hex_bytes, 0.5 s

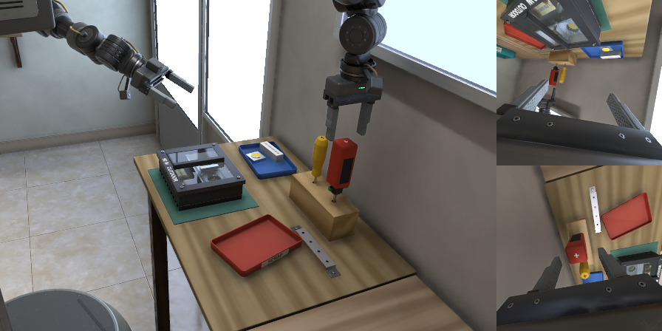R 233 408 860, 2 100 0, -91 2 -41, 69. L -151 456 1126, 87 42 -25, 27 1 96, 110. Base. Camera 658, 3 50 86, 100 -6 0

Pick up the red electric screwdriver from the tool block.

7CC7E3B337F97E47FF5FE800800800800800800000800800800
